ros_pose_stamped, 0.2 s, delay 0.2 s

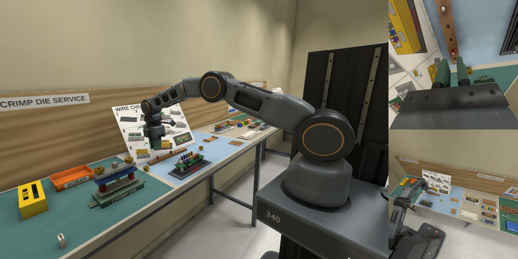R 205 -604 81, -1 0 -100, -12 99 0, 17. Base. Camera 572 111 366, -63 -74 -26, -76 65 -3
pose: {position: {x: 0.2046, y: -0.6041, z: 0.0809}, orientation: {x: 0.061, y: -0.998, z: 0.001, w: 0.004}}
gripper: {position: 0.0168}
base: {forward: 0.0000, left: 0.0000, turn_left: 0.000}

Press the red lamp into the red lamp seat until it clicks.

pose: {position: {x: 0.2047, y: -0.6042, z: 0.0760}, orientation: {x: 0.061, y: -0.998, z: 0.003, w: 0.003}}
base: {forward: 0.0001, left: 0.0000, turn_left: 0.000}
